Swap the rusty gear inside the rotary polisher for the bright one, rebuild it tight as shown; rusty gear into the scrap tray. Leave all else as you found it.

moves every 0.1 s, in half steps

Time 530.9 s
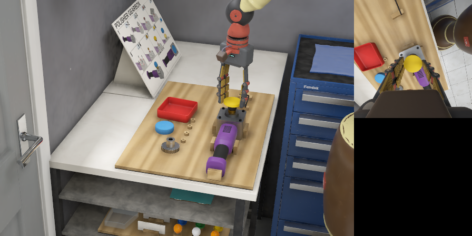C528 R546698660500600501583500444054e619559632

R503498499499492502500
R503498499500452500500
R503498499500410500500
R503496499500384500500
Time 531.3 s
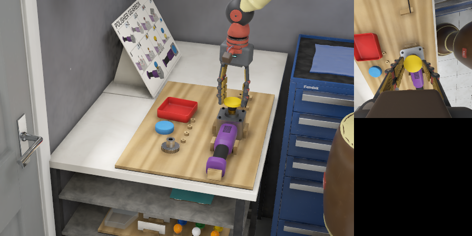C528 R546698660500600501596500472054e619559632

R503496499498380499500
R503498499498380499500
R503498499500380500500
R503498499500380500500
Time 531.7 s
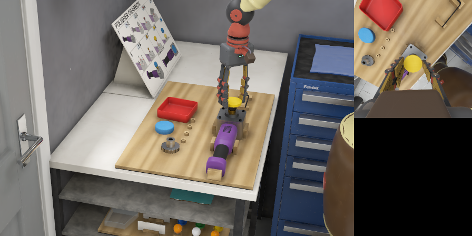C528 R546698660500600500585500553054e620559632

R503498499500380500500
R503498499500380500500
R503498499501380498500
R503498499501380498500
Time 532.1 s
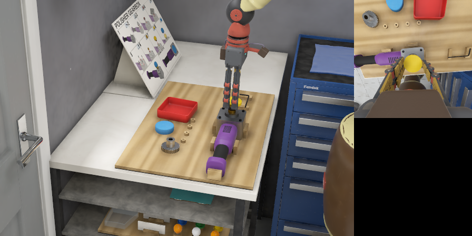C528 R546698660500600500517500599054e620559633

R503498499500380500500
R503498499500380500500
R503498499501380498500
R503498499501380498500
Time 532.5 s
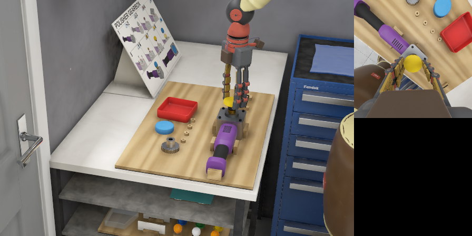C528 R546698660500600500438500578054e619559633

R504498500500380500500
R504498500500378500500
R504498500500378500500
R504498500500380500500
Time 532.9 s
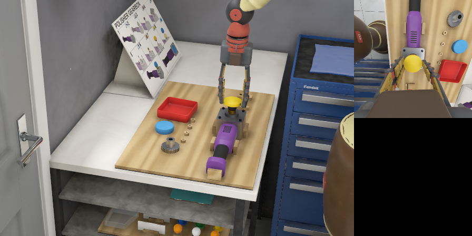C528 R546698660500600500400500505054e620559633

R503498499500380500500
R503498499500380500500
R503498499500388500500
R503498499500426500500
